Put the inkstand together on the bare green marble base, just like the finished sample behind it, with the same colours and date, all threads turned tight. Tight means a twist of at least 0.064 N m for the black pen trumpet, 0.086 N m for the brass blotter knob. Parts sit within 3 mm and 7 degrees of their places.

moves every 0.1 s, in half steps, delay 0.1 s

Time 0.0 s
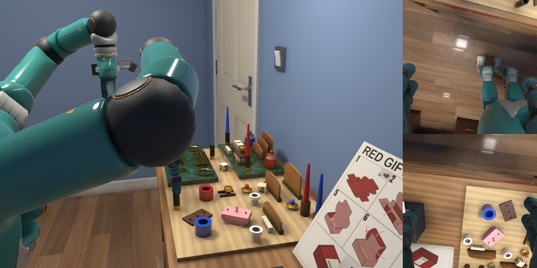C518 R482569406500600500466500594126t500425646i512574647m488574647e487522332 L434553480500600501534501406126t500575645i512426647m488426647e377514523

hold
R500492500e504508502 L500494500
R498476499501500498500e505508504 L498478499501500498500e508500506
R497460501e501498507 L496460498e512492508
R497446501501500498500e496484507 L496448498501500498500e512480503
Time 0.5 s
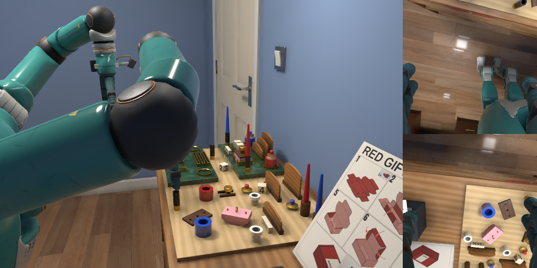C518 R482565406501600501467499594126t500425646i512574647m488574647e488524333 L434549480501600501534501406126t500575645i512426647m488426647e378514523

R498444499501500498500e494480508 L496446498e509474500
R498452499e490478506 L498454499e505474498
R500464500e487474503 L498464499498500499500e499472497
R500464500501500498500e484472501 L498464499e497472496
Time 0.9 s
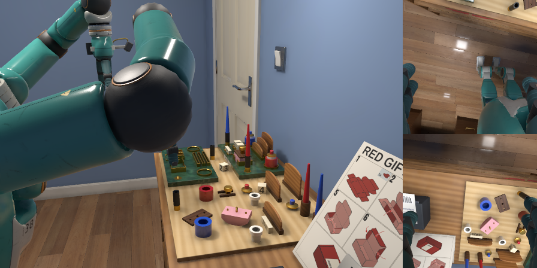C518 R481554406502600501467499594126t500425646i512574647m488574647e487519334 L433538480502600502534501406126t500575645i512426647m488426647e380508524

R498462499e481472502 L500462500501500498500e498470495
R500468500e479476503 L500468500e499474493
R502474501499500502500e475482506 L502474501499500502500e502482492
R504488502498500504500e471490506 L505486503498500504500e503490488
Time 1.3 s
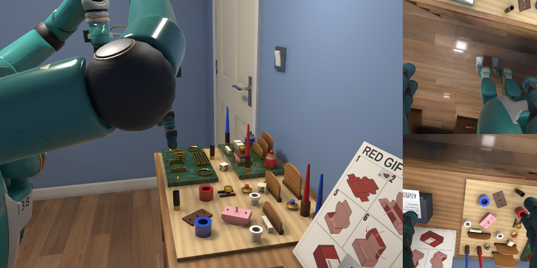C518 R481546406503600502467499594126t500425646i512574647m488574647e483513335 L433529479503600502534501406126t500575645i512426647m488426647e379502522

R505506503498500504500e482508509 L510504503497500505500e510508494
R505514503498500504500e496516507 L508512502e512514499
hold
hold
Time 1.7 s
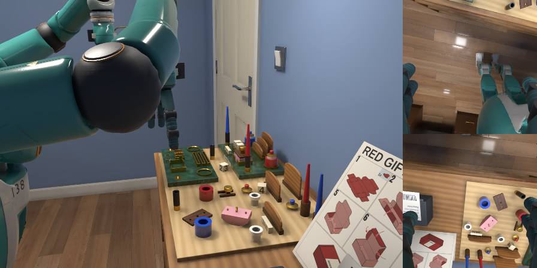C518 R482548406499600500467500594126t500425646i512574647m488574647e479514336 L434531480499600500534500406126t500575645i512426647m488426647e381503521

hold
hold
B501502501
R500498500 B503505503
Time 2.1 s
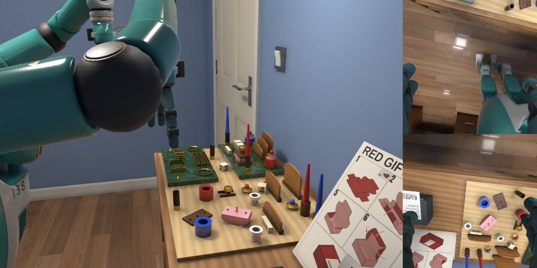C518 R482546406500600500467500594126t500425646i512574647m488574647e479514336 L434530480500600500534500406126t500575645i512426647m488426647e381503521

B505509505
B507513508
B509517510
B511520512
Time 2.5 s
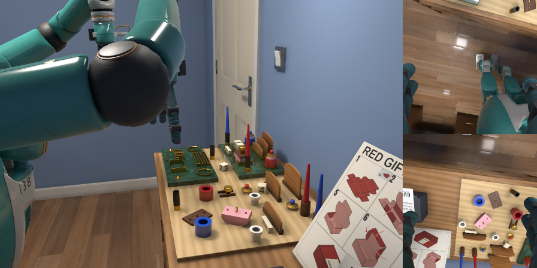C518 R482546413500600500465500594126t500425646i512574647m488574647e480514342 L433530486500600500536501407126t500575645i512426647m488426647e380503525

B513523513
B515527515
B516530517
B517532518
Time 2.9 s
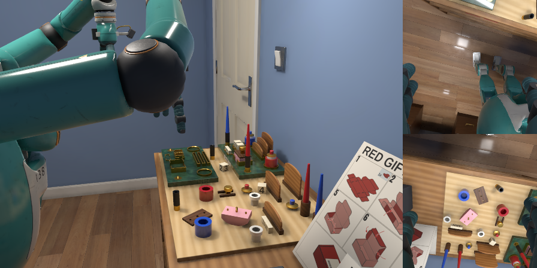C518 R483546430500600500461500592126t500425646i512574647m488574647e484514358 L431529501500600500540501408126t500575645i512426647m488426647e376503537

B519533519
B519535521
B520537522
B520538522
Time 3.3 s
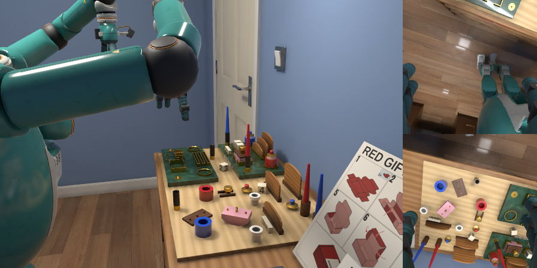C518 R483546453500600500455500589126t500425646i512574647m488574647e488514381 L426529521500600500545501411126t500575645i512426647m488426647e370503553

B521538522
B521538522
B521538522
B520538521
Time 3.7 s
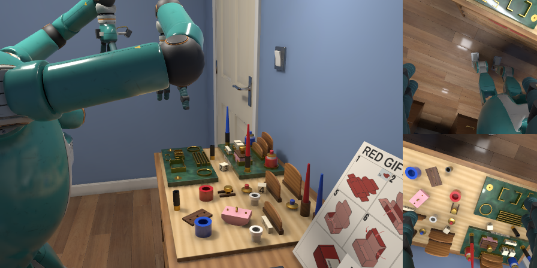C518 R481546480500600500449500586126t500425646i512574647m488574647e491514408 L420529544500600500551500414126t500575645i512426647m488426647e361503572

B519537521
B519535520
B518532519
B517530518
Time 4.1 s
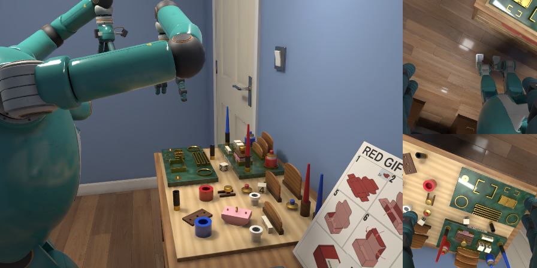C518 R477546505500600500444500583126t500425646i512574647m488574647e492514433 L412530564500600500557500418126t500575645i512426647m488426647e352503589

B515528516
B514525514
B512522513
L500498497 B510519511
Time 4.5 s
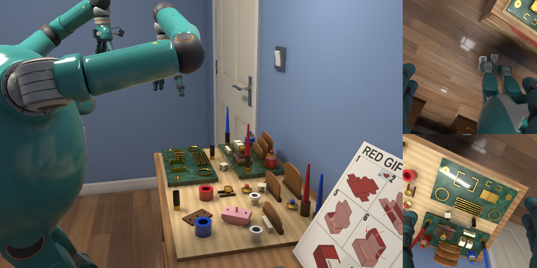C518 R473546523500600500440500580126t500425646i512574647m488574647e491514453 L406530579500600500560500420126t500575645i512426647m488426647e344503601

B508515509
B506511506
B504508504
hold
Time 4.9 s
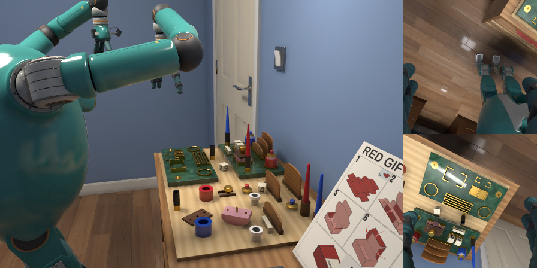C518 R471546532500600500438500579126t500425646i512574647m488574647e491514464 L402529587500600500562500422126t500575645i512426647m488426647e339503608

hold
hold
E496501
E478506
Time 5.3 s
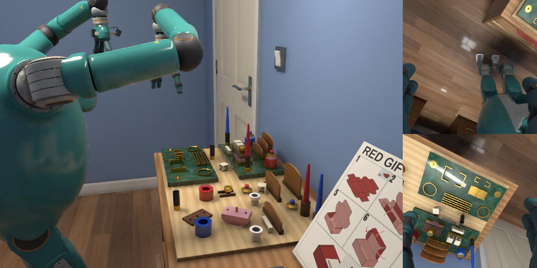C518 R471546532500600500438500579126t500425646i512574647m488574647e490514466 L402529587500600500562500422126t500575645i512426647m488426647e338503609

E447514
E413523
E385531
E370535
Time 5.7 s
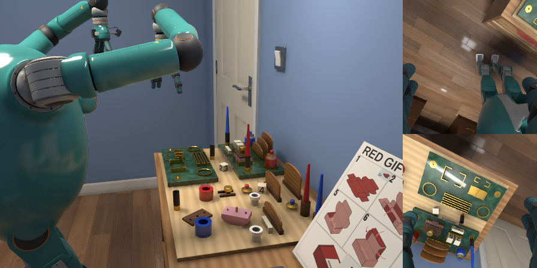C518 R471546533500600500438500579126t500425646i512574647m488574647e490514466 L402529587500600500562500422126t500575645i512426647m488426647e338503609

E370535
E385531
E415523
E451513
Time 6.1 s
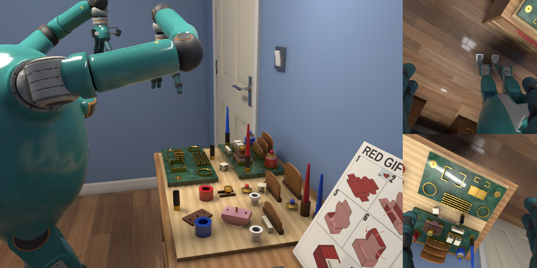C518 R471546533500600500438500579126t500425646i512574647m488574647e490514466 L402529587500600500562500422126t500575645i512426647m488426647e338503609

hold
hold
hold
hold
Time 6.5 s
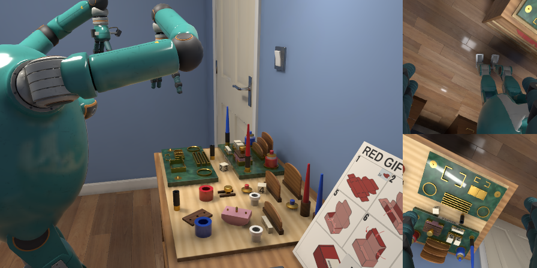C518 R471546533500600500438500579126t500425646i512574647m488574647e490514466 L402529587500600500562500422126t500575645i512426647m488426647e338503609

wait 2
R503496492t500506500i500494500m500494500
R506494479t500512500i500488500m500488500e505482475
R514502450e511468438
R522516419t500510499i500490499m500490499e514460402
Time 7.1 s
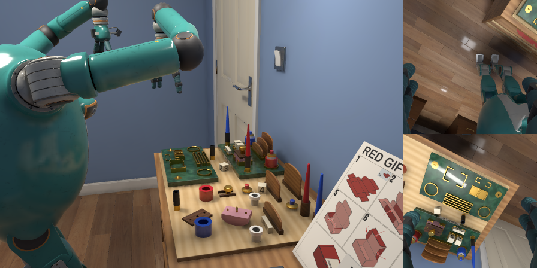C518 R471546531500600500438500579120t500431646i512568647m488568647e491512463 L402529587500600500562500422126t500575645i512426647m488426647e338503609

R528532398t500507500i500489500m500489500e513476379
R531546387t500506500i500489500m500489500e509504374
R530552385t500505500i500488500m500488500e501516373
R531554389500498502500t500506500i500489500m500489500e489518374
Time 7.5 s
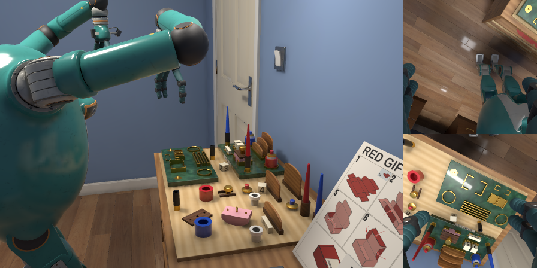C518 R477552510500600501438500578096t500441646i512555647m488555647e494508439 L402529587500600500562500422126t500575645i512426647m488426647e338503609

R531556391t500507500i500488500m500488500e477514378
R531554391t500508500i500495500m500495500e465508381
R529560390t500509500i500495500m500495500e456508387
R529562392t500509500i500496500m500496500e445494394
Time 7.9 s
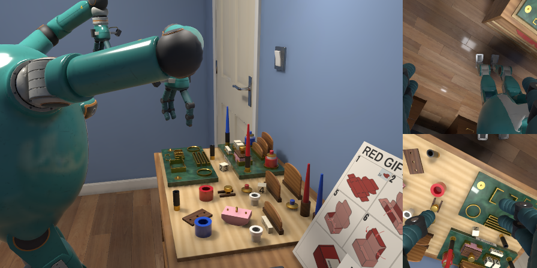C518 R484564485500600501437499578076t500449646i512542647m488542647e489511411 L402529587500600500562500422126t500575645i512426647m488426647e338503609

R529562394t500509500
R530566396t500505499i500493499m500493499
R530568398t500501500i500499500m500499500
R530568398500498500500t500507499i500495499m500495499
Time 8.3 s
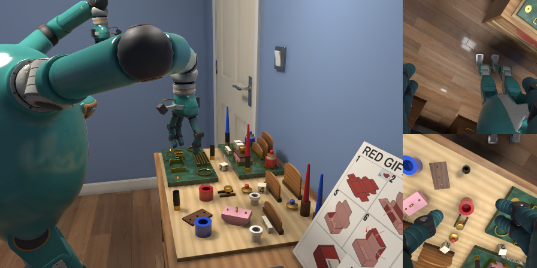C518 R490578462500600500437500578063t500459646i512538647m488538647e476508389 L402529587500600500562500422126t500575645i512426647m488426647e338503609

R528570398t500501500i500502500m500502500
R526570400t500501500
R525572408
R523570421
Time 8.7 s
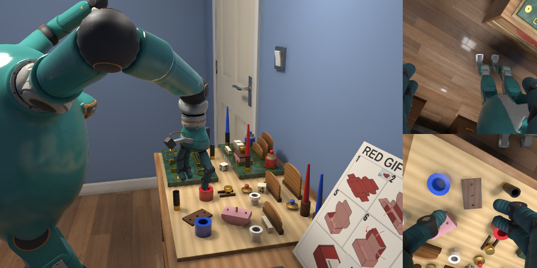C518 R496594439500600500436499577059t500461645i512537646m488537646e464502380 L402529587500600500562500422126t500575645i512426647m488426647e338503609

R516554448
R509536473
R503518492
R500504500
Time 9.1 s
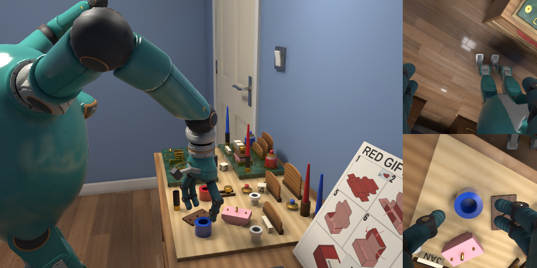C518 R500606426500600500436500577061t500461645i512538646m488538646e464502379 L402529587500600500562500422126t500575645i512426647m488426647e338503609

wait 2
R500500500
hold
R502506498
R504516498
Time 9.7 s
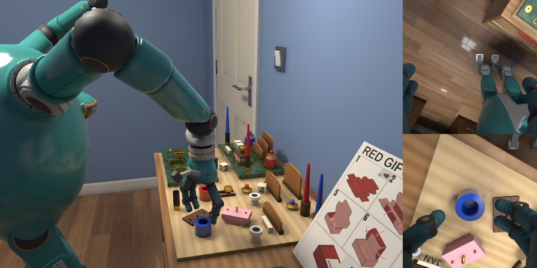C518 R500606426500600500436500577061t500461645i512538646m488538646e464503379 L402529587500600500562500422126t500575645i512426647m488426647e338503609

R504518498
R502510498
hold
R500500500
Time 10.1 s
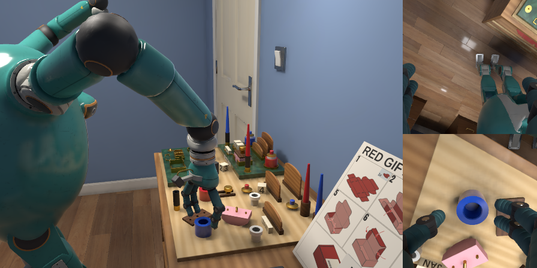C518 R500609426500600500436500577061t500461645i512538646m488538646e465504380 L402529587500600500562500422126t500575645i512426647m488426647e338503609

hold
hold
hold
R500500502
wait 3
R500510502t500505500i500495500m500495500
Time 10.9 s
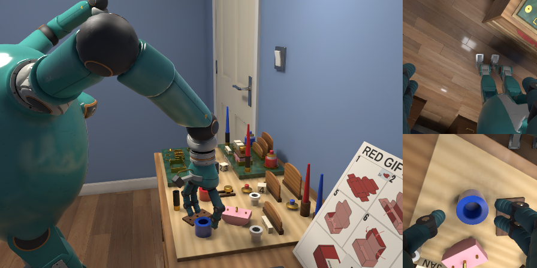C518 R500609426500600500436500577061t500461645i512538646m488538646e465504380 L402529587500600500562500422126t500575645i512426647m488426647e338503609

R500520502
R500526500t500505500
R500526500t500505500i500495500m500495500
R500518500t500505500i500495500m500495500
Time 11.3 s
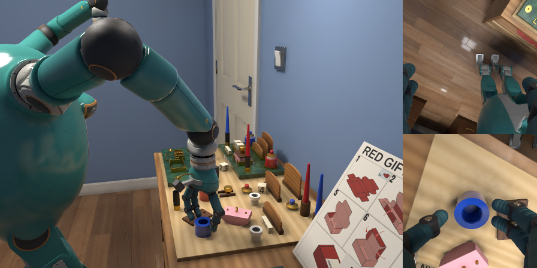C518 R500613426500600500436500577052t500465645i512534646m488534646e467506381 L402529587500600500562500422126t500575645i512426647m488426647e338503609

R500508500t500505500
Rt500505500i500495500m500495500
Rt500505500i500495500m500495500
Rt500505500
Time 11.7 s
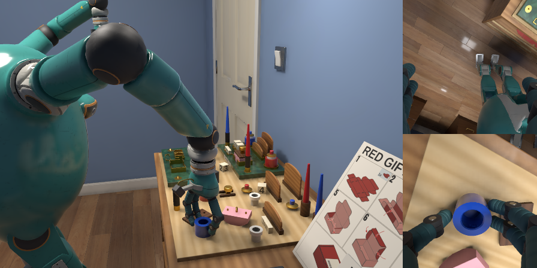C518 R500615426500600500436500577042t500470646i512529646m488530646e468508381 L402529587500600500562500422126t500575645i512426647m488426647e338503609

Rt500505500i500495500m500495500
Rt500502499i500499500m500499500
R500494500t500506498i500496499m500496499
R500486502t500510497i500493498m500493498
R501480508t500511497i500492498m500492498
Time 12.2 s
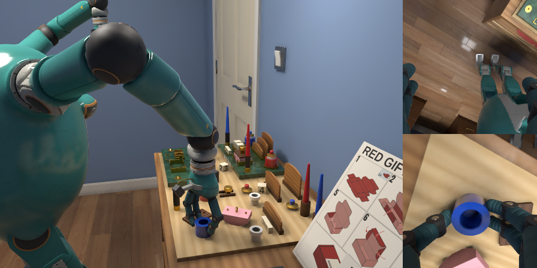C518 R500615426500600500436500577037t500473646i512527647m488527647e468507381 L402529587500600500562500422126t500575645i512426647m488426647e338503609

R498476520t500511497i500491498m500491498
R496472553t500511497
R494468585
R493470610
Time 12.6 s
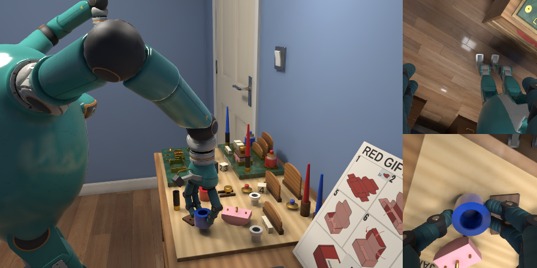C518 R500610432500600500436500577035t500474645i512526646m488526646e468507381 L402529587500600500562500422126t500575645i512426647m488426647e338503609

R493474620e556542550 Le500498500
R493478624
R493480626
R493484626
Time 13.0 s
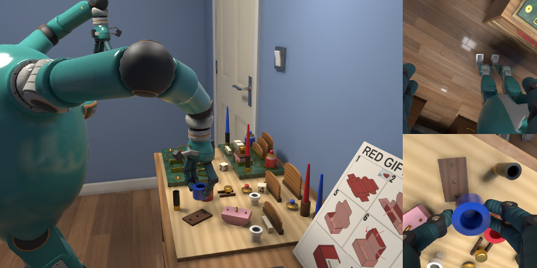C518 R499604458500600500436500577035t500474645i512526646m488526646e480516392 L402530587499600500562500422126t500575645i512426647m488426647e338502609

R491488624
R491488624
R491490626e538530610
R491492626502500500500e528524615
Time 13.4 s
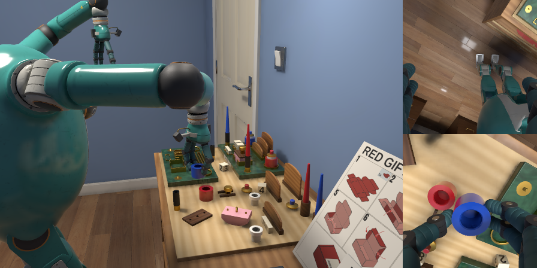C518 R497601485500600500437500577035t500474645i512526646m488526646e491527413 L402529587500600500562501422126t500575645i512426647m488426647e338502609

R491494626e518522617
R493494626
R493496626
R491500626
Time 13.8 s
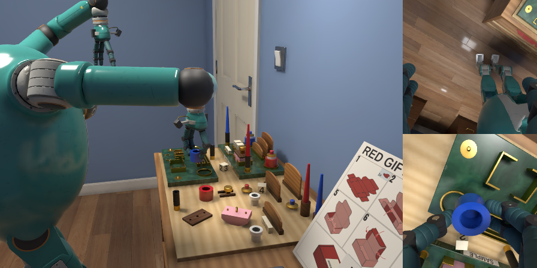C518 R495600513499600501437499577035t500474645i512526646m488526646e496532439 L402529587500600500562501422126t500575645i512426647m488426647e338502609

R491502626
R491504626
R491506626
R492512616
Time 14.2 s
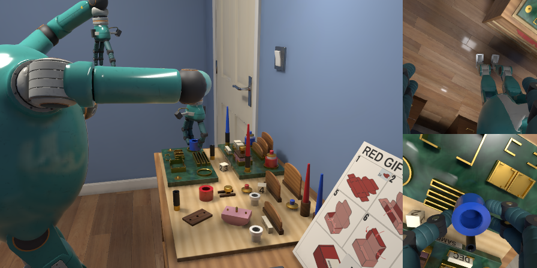C518 R494600541499600501437499577035t500474645i512526646m488526646e491535467 L402529587500600500562501422126t500575645i512426647m488426647e338502609

R494518599
R498520565
R500518534
R503512512
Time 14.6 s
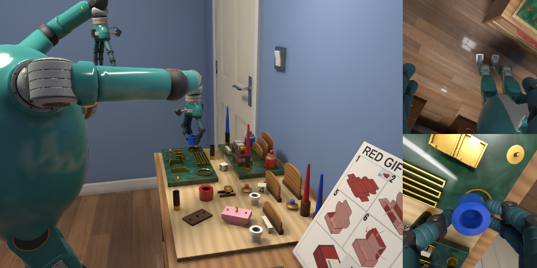C518 R492604562498600500437499577035t500474645i512526646m488526646e478538489 L402529587500600500562500422126t500575645i512426647m488426647e338502609

R502506502502500500500
R502502500502500500500
R500500500
hold
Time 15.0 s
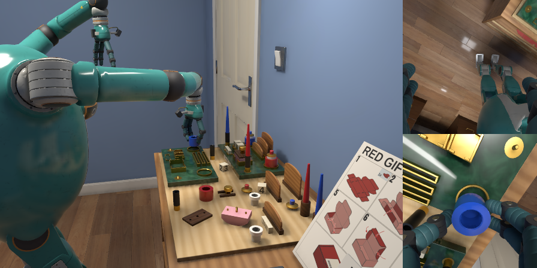C518 R492605564499600501437498577035t500474645i512526646m488526646e477539491 L402529587500600500562500422126t500575645i512426647m488426647e338502609

hold
R496508500
R492516501500500502500
R494516501
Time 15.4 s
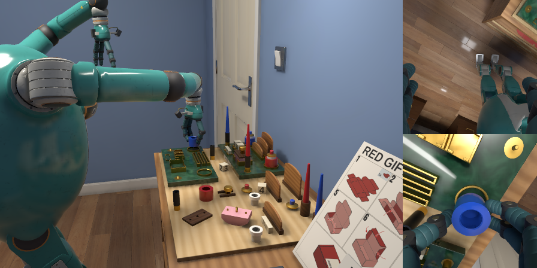C518 R492607564499600501437498577035t500474645i512526646m488526646e477539490 L402529587500600500562500422126t500575645i512426647m488426647e338502609

R498508500
R500508500e497496504
R500510500
R500508500
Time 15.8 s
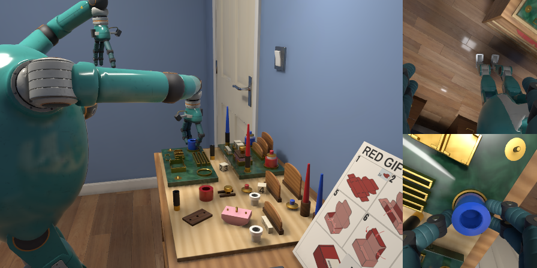C518 R491609564498600502437498577035t500474645i512526646m488526646e476540491 L402529587500600500562500422126t500575645i512426647m488426647e338502609

R500512500
hold
R500502500
hold
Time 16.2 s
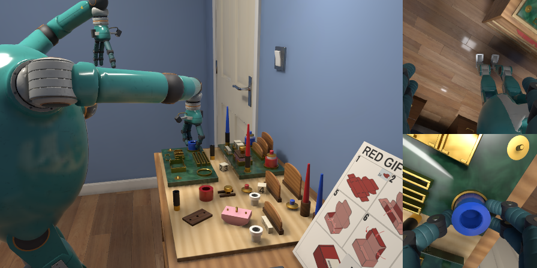C518 R491611564498600502437498577035t500474645i512526646m488526646e475541491 L402529587500600500562500422126t500575645i512426647m488426647e338502609

hold
Rt500508498i500494499m500494499
Rt500503500i500498500m500498500
Rt500499500i500501500m500501500
Rt500498500i500502500m500502500
Rt500497500i500503500m500503500
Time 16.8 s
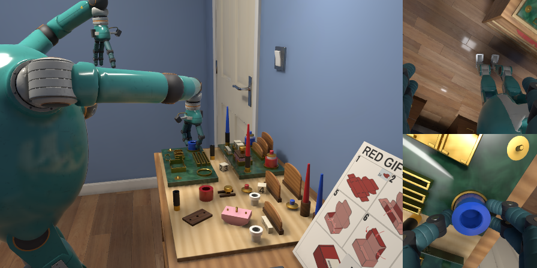C518 R491611564498600502437498577039t500472646i512528647m488528647e476541491 L402529587500600500562500422126t500575645i512426647m488426647e338502609

Rt500496500i500504500m500504500
Rt500489500i500511500m500511500
Ri500509500m500509500
hold
hold
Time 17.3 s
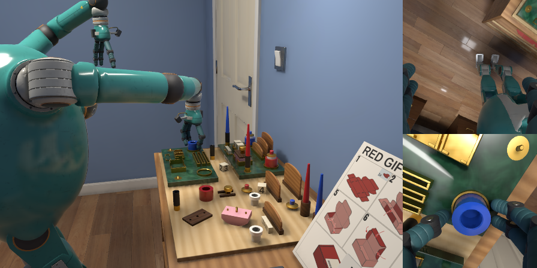C518 R491611564498600502437498577055t500464646i512536647m488536647e476541491 L402529587500600500562500422126t500575645i512426647m488426647e338502609

hold
hold
R500498500
R500492500
R500482500
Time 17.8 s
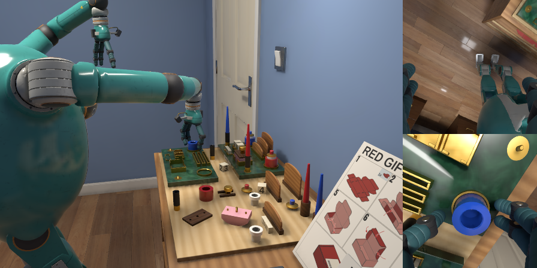C518 R491610564498600502437498577060t500461646i512538647m488538647e476541491 L402529587500600500562500422126t500575645i512426647m488426647e338502609

R500474498
R501466492
R504458467
R509456439
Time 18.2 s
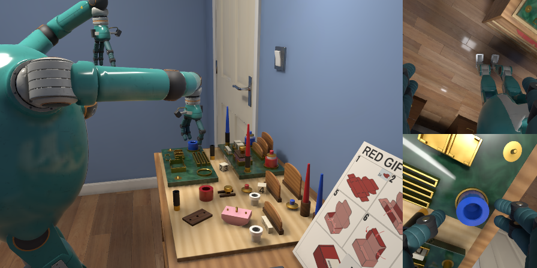C518 R491604562498600502437498577060t500461646i512538647m488538647e477538490 L402529587500600500562500422126t500575645i512426647m488426647e338502609

R514472404
R516490381498502500500e560488382
R516500371e549490377
R516502369e537490373
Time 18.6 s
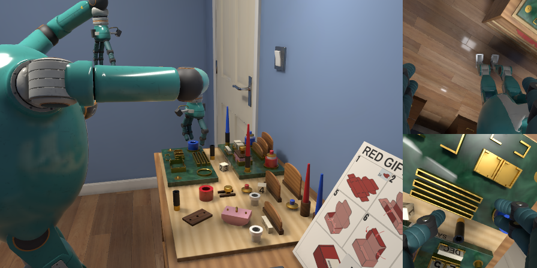C518 R494599541499600502437498578060t500461646i512538647m488538647e490534469 L402529587500600500562500422126t500575645i512426647m488426647e338502609

R516502369
R518502369
R518506371
R516508371498502500500
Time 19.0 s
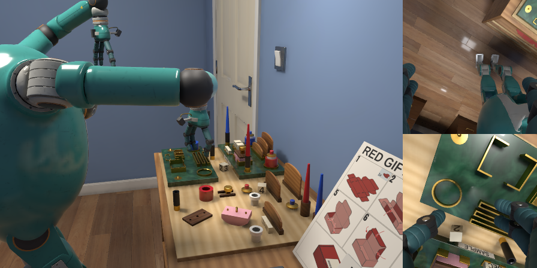C518 R498599512499600502437498578060t500461646i512538647m488538647e496532441 L402529587500600500562500422126t500575645i512426647m488426647e338502609

R516512371
R517514375
R516522385e470470405
R514528398498502500500
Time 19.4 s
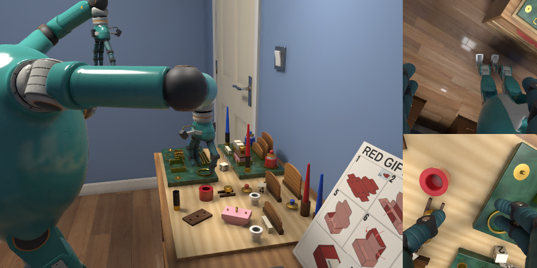C518 R502602484500600501438499578060t500461646i512538647m488538647e492528414 L402529587500600500562500422126t500575645i512426647m488426647e338502609

R508528433
R504522467
R503514488
hold
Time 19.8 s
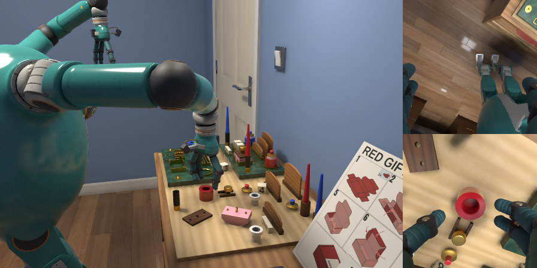C518 R503607471500600500439500579060t500461646i512538647m488538647e487524403 L402529587500600500562500422126t500575645i512426647m488426647e338502609

hold
hold
R500518502t500505500i500495500m500495500
R498534502
R498536500t500505500i500495500m500495500
